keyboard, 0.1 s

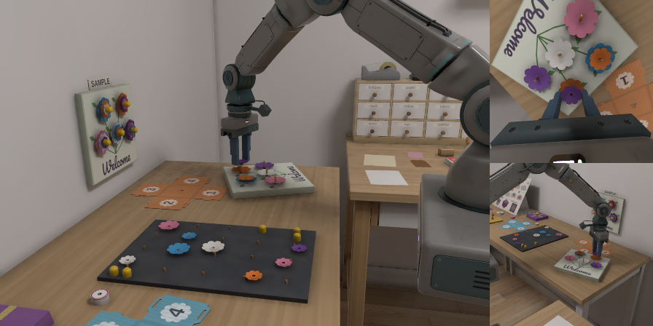R -19 314 1107, -1 100 1, -59 0 -81, 38. Base. Camera 1175, -1 28 96, 100 2 0

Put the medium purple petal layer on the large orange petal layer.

> f1 x1
